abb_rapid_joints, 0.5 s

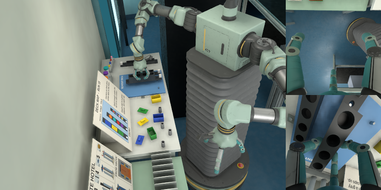R joints 106 85 -143 121 90 -69 2, 286 -446 71, -2 0 -100, 52 86 -1, 40, tips 0 -38 147, 18 14 143, -18 15 144. L joints 84 65 -75 105 -133 124 -93, 455 381 270, 0 0 -100, 0 -100 0, 142, tips 0 82 147, 71 -41 147, -71 -41 147. Torso joints 509. Base. Camera 962 723 1136, -36 -64 -67, -81 57 -11
T_ROB_R: MoveAbsJ [105.7,84.6,-142.7,121.5,89.7,-69.4,1.7], vmax, fine, tool0;
T_ROB_R: g_MoveTo 40.0;
T_ROB_R: Set_thumb [0.0,-37.6,147.1];
T_ROB_R: Set_index [18.0,14.2,143.3];
T_ROB_R: Set_middle [-18.2,14.8,143.7];
T_ROB_L: MoveAbsJ [83.6,64.7,-74.8,104.9,-133.5,124.0,-93.4], vmax, fine, tool0;
T_ROB_L: g_MoveTo 142.1;
T_ROB_L: Set_thumb [0.0,82.0,146.6];
T_ROB_L: Set_index [71.1,-41.0,146.5];
T_ROB_L: Set_middle [-71.1,-41.1,146.5];
Set_torso [508.8];
Set_base [0.0,0.0,0.0];

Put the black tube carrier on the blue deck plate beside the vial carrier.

T_ROB_R: MoveAbsJ [100.0,82.6,-138.0,119.5,91.3,-69.6,2.5], vmax, fine, tool0;
T_ROB_R: g_MoveTo 25.0;
T_ROB_R: Set_thumb [0.0,-16.9,140.1];
T_ROB_R: Set_index [17.0,2.1,141.3];
T_ROB_R: Set_middle [-15.2,-0.3,139.7];
T_ROB_L: MoveAbsJ [84.0,64.8,-75.0,105.0,-133.4,124.1,-93.4], vmax, fine, tool0;
Set_torso [507.4];
Set_base [-0.1,0.3,0.0];
